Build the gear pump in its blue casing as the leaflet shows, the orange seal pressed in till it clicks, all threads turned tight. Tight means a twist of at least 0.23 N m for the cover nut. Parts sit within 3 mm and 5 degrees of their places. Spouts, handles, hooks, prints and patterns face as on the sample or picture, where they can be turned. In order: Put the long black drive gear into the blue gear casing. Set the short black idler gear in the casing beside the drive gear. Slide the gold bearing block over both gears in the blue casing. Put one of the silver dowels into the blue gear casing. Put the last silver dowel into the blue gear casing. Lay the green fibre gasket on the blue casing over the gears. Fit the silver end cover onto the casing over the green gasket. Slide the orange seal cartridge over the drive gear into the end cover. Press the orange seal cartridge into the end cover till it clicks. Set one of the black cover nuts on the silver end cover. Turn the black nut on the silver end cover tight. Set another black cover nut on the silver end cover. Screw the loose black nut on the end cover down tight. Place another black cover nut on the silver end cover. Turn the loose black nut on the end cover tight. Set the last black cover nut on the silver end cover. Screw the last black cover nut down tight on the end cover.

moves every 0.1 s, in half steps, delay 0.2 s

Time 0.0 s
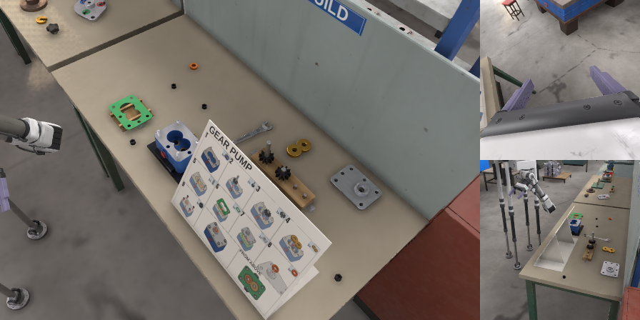C556 R363693342523556420404501473110e355739432

hold
R500494500
R500480500e502480500
R500464500e500464500
R500454500e498454500
R500456500e498458500
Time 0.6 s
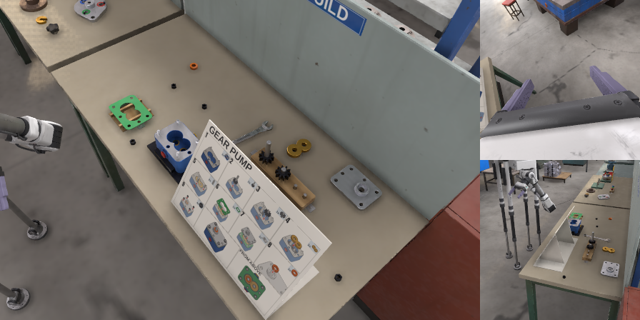C556 R363691341523556420404501473110e356737432

R500468500e496468500
R500484500e496484500
hold
hold
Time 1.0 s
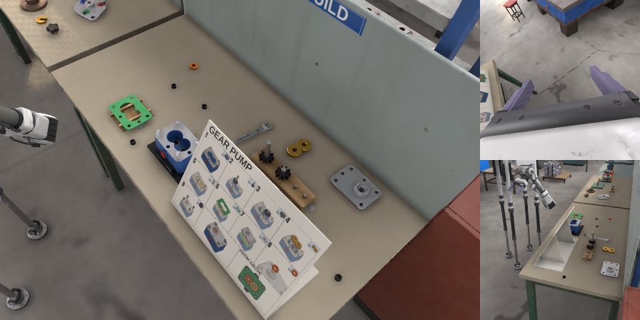C556 R362682341523556420404501473110e355728432

hold
R504498502
R510496506500496500500e501492514
R519492513500492498500e503482530
R529488521500490498500e504470546
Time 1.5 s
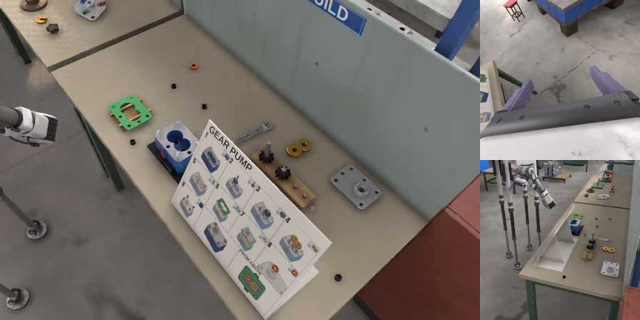C556 R363682342523556420404501473110e355728432

R539486530500486498500e504462560
R548484538500482500500e499452574
R556482548502480500500e492442586
R562482559502476500500e480434597
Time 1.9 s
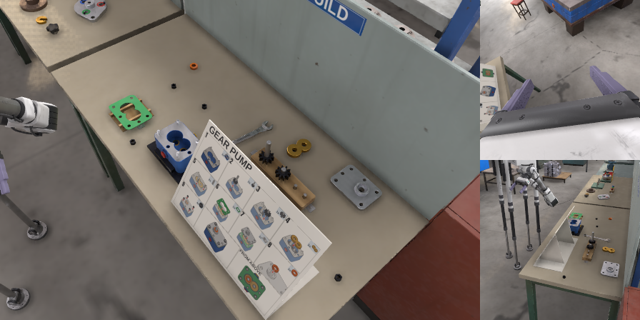C556 R368680346529556422406503466110e356723441

R563486569502472500500e468428605
R565490577504470500500e455422610
R566492587504468502500e444416606
R564494595504468504500e432414601
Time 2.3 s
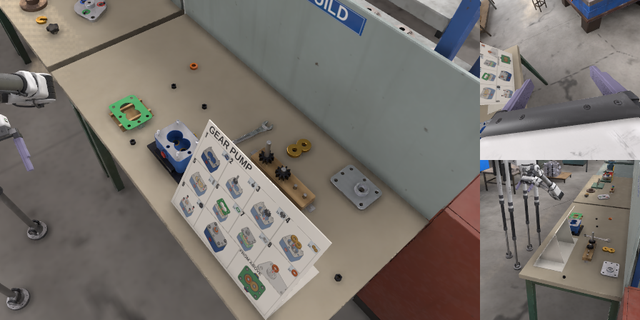C556 R381676357542557429413503451110e352710460

R560498601504466506500e422416595
R556502604502466506500e415418581
R548504606502466506500e409420570
R540506604502468506500e412426556
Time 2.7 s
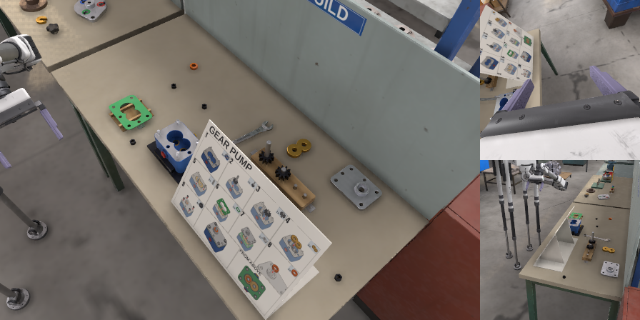C556 R394675376555560442426503433110e339692481

R532506597502470506500e418434545
R524506587502474504500e427438531
R517504575502478504500
R512502557500482502500e453464514
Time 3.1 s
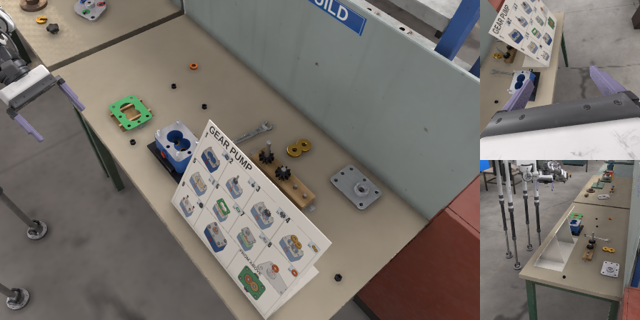C556 R402676397565563456443501418110e321678493

R507504536500488502500e466472511
R503502518e482482505
R502500506e496492500
Re500500500
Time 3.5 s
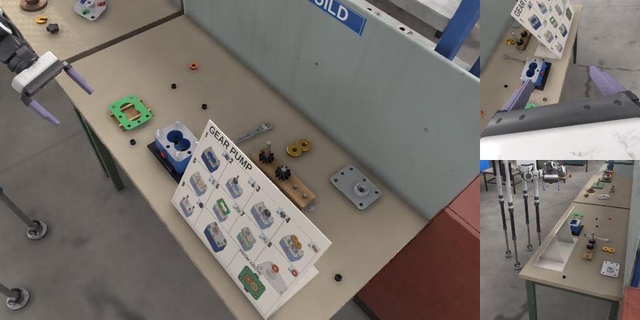C556 R405677410568564465454500411110e311670497

hold
hold
B501499501
B503497503
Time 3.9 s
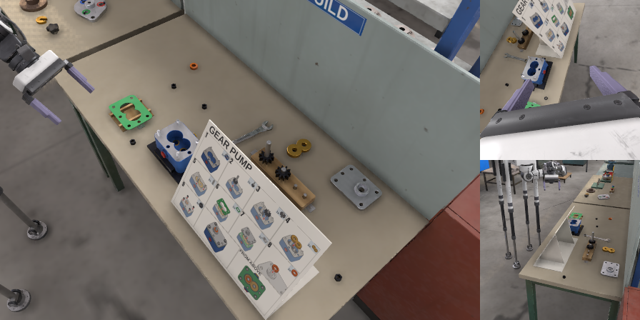C556 R405677411568564465455500411110e310669497

B506493506
B509488509
B513484513
B516480516
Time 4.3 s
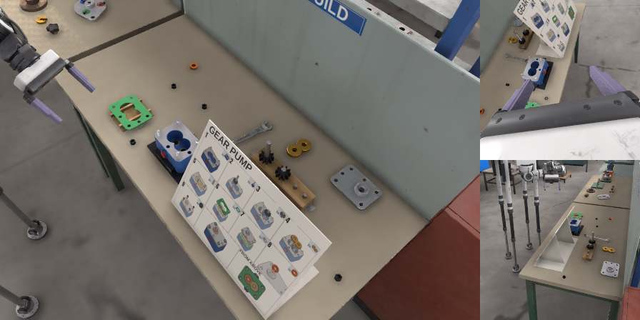C556 R406677411569564466455500411110e311669496

B520477520
B523474523
B526471525
B528467527
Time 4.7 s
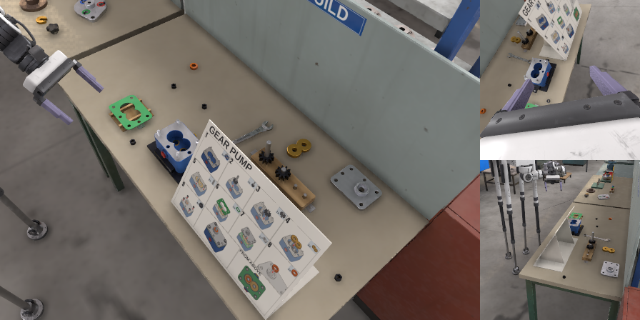C556 R412677411570564469459500409110e313669492

B530464530
B532462533
B534460534
B536459535
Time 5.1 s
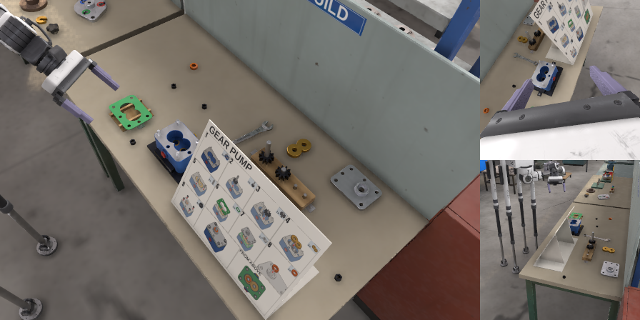C556 R423677413572564474467500406110e318669486

B538457537
B539456538
B540454539
B540454539
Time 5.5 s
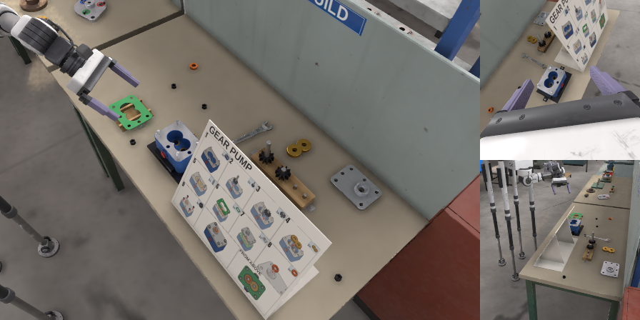C556 R437677417574564482476500403110e325669479

B540454540
B540454539
B540455539
B539456538
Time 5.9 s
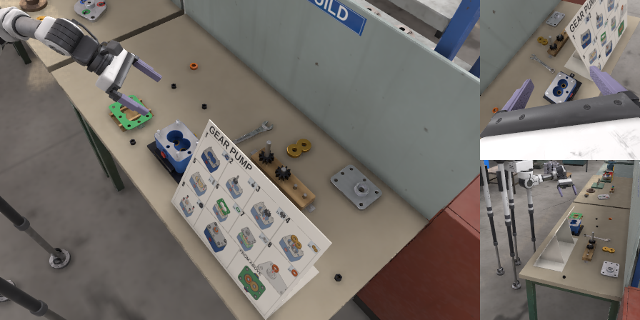C556 R452677422576564490487500401110e334669472

B538457537
B536458536
B535460534
B533462532
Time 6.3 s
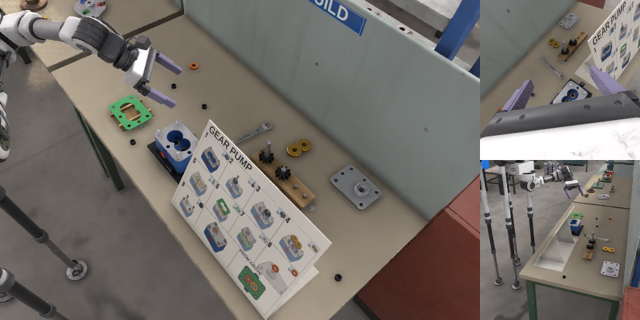C556 R464677428577564498497500400110e344669466

B531465530
B528467528
B525470526
B522473523
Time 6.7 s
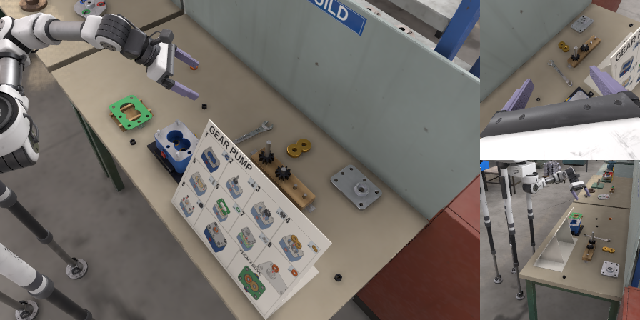C556 R478677436576564506507500400110e352669461

B519477519
B516481516
B513485513
B510488510
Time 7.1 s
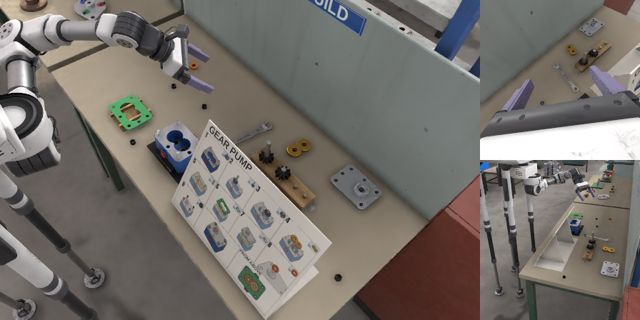C556 R485677442576564511514500401110e358669459

B507492506
B503496503
hold
hold
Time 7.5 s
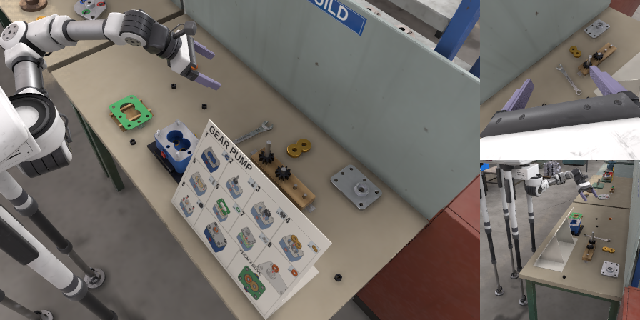C556 R488677445576564513517500401110e361669458

hold
hold
R510500500500500500460
R522502499500500500460
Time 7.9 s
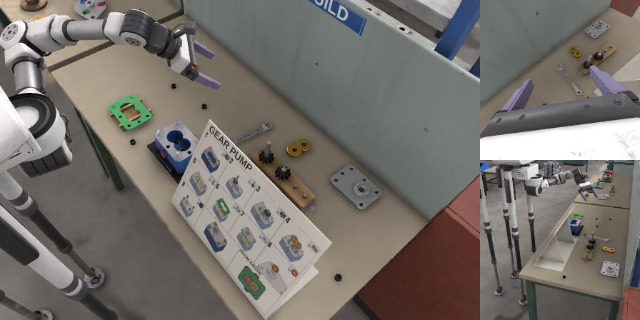C556 R488677445576564513517500401110e361669457

R542510492500502500460
R557520480500506500500
R572530463500518500460
R578538451500528500460
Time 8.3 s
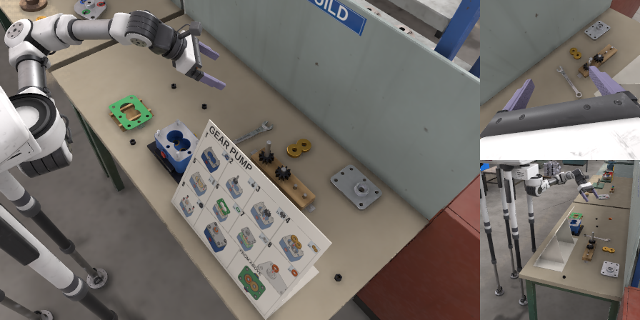C556 R493678445576564513517500401100e365668459

R578546445500534500474
R574552443500534500500
R568558445500534498500
R562564449500534498500
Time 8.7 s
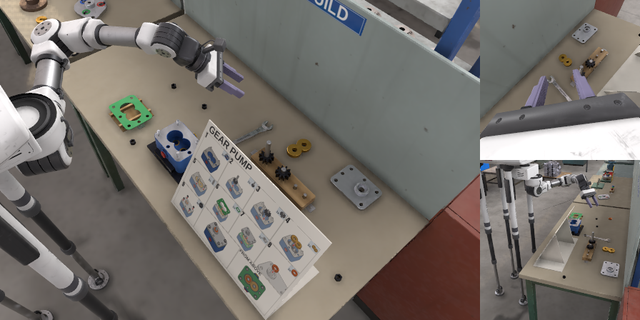C556 R508685436576565500500500400045e381672463

R552574454500536498500
R542582460500534500500
R529580471500524500500
R517572483500514500500
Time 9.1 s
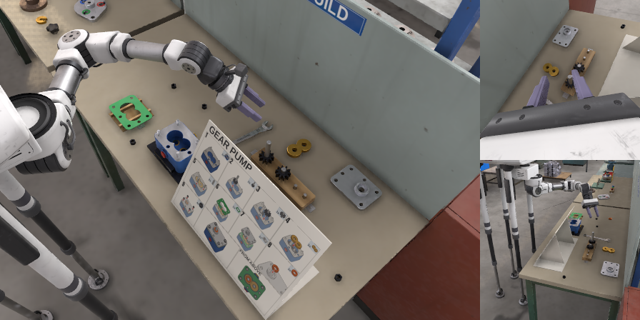C556 R521699425574564481475500403045e394680464

R508552492
R502536498
R500516498
R500506500
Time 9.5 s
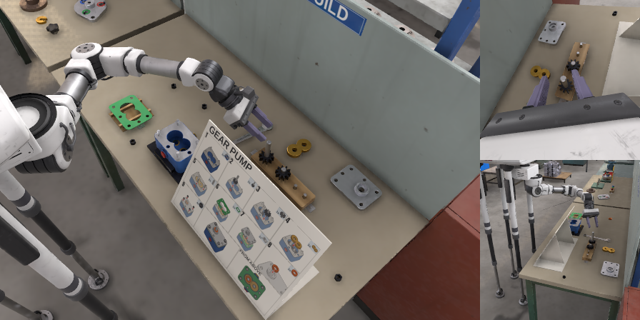C556 R526714421571564472463500407045e398689462

hold
hold
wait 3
R510508494498500500484
R520520489
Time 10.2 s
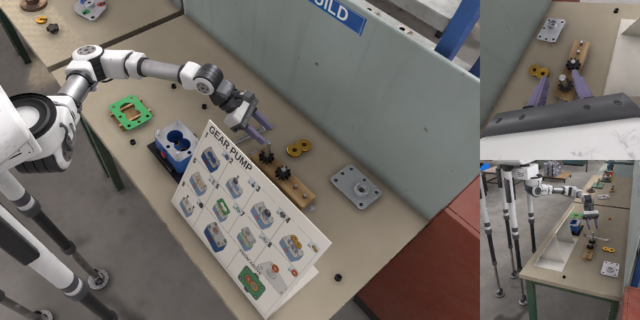C556 R526716421571564472464500407045e398690462

R525538487500500500500
R520548491
R512542494
R504530498
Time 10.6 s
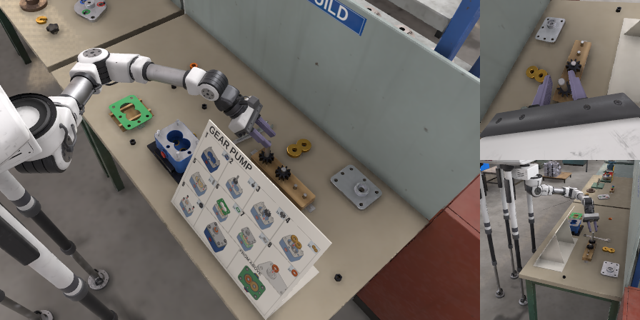C556 R529721419571564472464500407029e401692462

R500516500
hold
hold
R500500500500500500481
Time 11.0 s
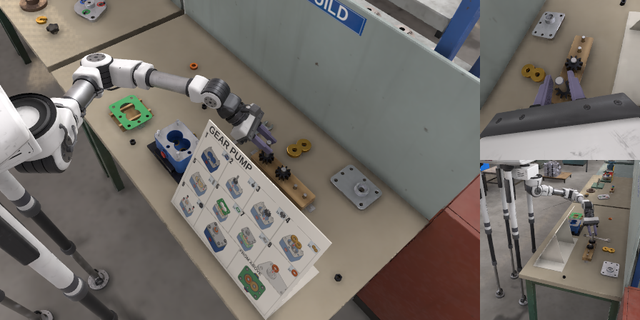C556 R530727418571564472464500407029e402696461

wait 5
R500500500500500500495
hold
hold
R500486500
R500472500
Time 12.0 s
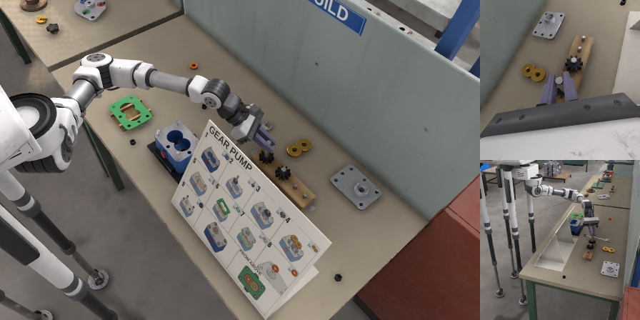C556 R530727418571564472464500407015e402696461

R500454502
R496444504
R487432513
R475428523
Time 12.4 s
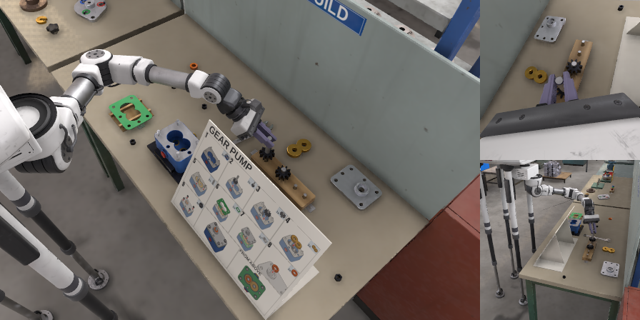C556 R530721418571565472464500407015e403693461

R449436534
R422450537
R400466538
R391476532
